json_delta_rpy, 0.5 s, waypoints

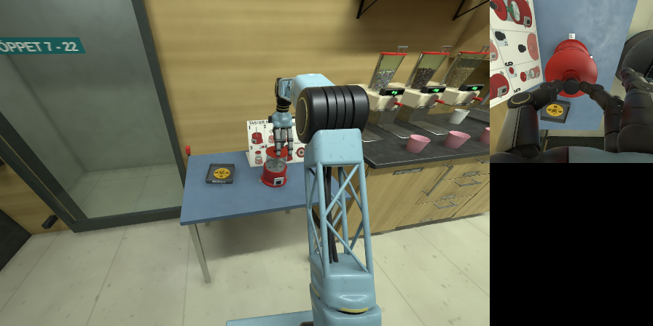R 825 -60 246, 0 0 -100, -100 -6 0, 27, tips 0 -26 175, 30 95 176, 0 24 177, -30 94 176. Base. Head -6 35. Camera 27 195 701, 81 -8 -58, -10 -100 0

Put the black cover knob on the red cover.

{"arm": {"position": {"x": 0.3, "y": 1.1, "z": -3.1}, "rotation": {"roll": -0.1, "pitch": 0.2, "yaw": 9.6}, "grip": 0.19, "thumb": {"thumb_x": 0.0, "thumb_y": -1.0, "thumb_z": 0.0}, "index": {"index_x": 0.0, "index_y": -0.1, "index_z": 0.1}, "middle": {"middle_x": 0.0, "middle_y": 1.4, "middle_z": 0.3}, "ring": {"ring_x": 0.0, "ring_y": 0.4, "ring_z": -0.4}}, "base": {"forward": -0.1, "left": 0.0, "turn_left": 0.0}}
